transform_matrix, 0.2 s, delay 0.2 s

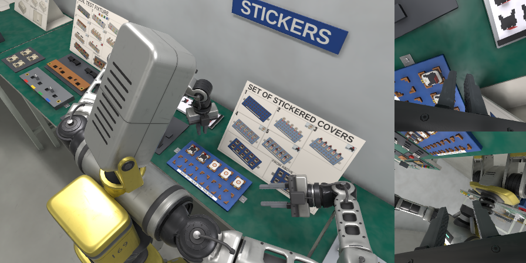R 316 -247 155, -46 82 -35, -55 -57 -61, 39. L 442 101 71, 0 -1 -100, 84 -54 1, 14. Base. Camera -105 -349 899, 49 42 -76, 65 -76 0
right matrix: 0.702 -0.546 -0.457 0.316 0.088 -0.571 0.816 -0.247 -0.707 -0.613 -0.353 0.155; gripper: 0.039
left matrix: 0.544 0.839 0.001 0.442 0.839 -0.544 -0.009 0.101 -0.007 0.006 -1.000 0.071; gripper: 0.014
base: 0.000 0.000 0.000

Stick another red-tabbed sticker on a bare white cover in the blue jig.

left matrix: 0.775 0.632 0.004 0.483 0.632 -0.775 -0.006 0.149 -0.001 0.008 -1.000 0.071
